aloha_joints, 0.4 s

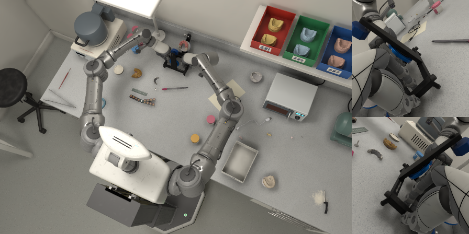R joints 72 23 -68 65 108 -46 -50, 725 84 44, 6 19 -98, 3 98 19, 7, tips 16 34 134, 25 57 135, 6 58 137, -11 55 129. L joints 66 47 -63 62 127 -65 -80, 729 211 45, 5 -20 -98, 3 98 -20, 7, tips 16 -34 134, 25 -57 136, 4 -58 136, -11 -55 130. Torso joints 751. Base. Camera 26 -356 1599, 23 23 -95, 40 -91 -12
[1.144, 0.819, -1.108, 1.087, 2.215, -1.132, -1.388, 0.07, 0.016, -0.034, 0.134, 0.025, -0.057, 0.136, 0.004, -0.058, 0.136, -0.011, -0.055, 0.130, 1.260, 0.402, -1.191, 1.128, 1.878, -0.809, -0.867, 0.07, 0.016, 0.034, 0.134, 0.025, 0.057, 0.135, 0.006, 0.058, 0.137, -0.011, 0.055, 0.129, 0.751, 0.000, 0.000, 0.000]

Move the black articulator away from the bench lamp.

[1.141, 0.792, -1.118, 1.040, 2.215, -1.135, -1.417, 0.00, 0.021, -0.079, 0.110, 0.018, -0.028, 0.120, 0.005, -0.043, 0.127, -0.011, -0.054, 0.129, 1.248, 0.375, -1.183, 1.078, 1.882, -0.817, -0.901, 0.00, 0.019, 0.078, 0.111, 0.019, 0.033, 0.122, 0.005, 0.039, 0.124, -0.011, 0.054, 0.129, 0.750, 0.000, 0.000, 0.000]
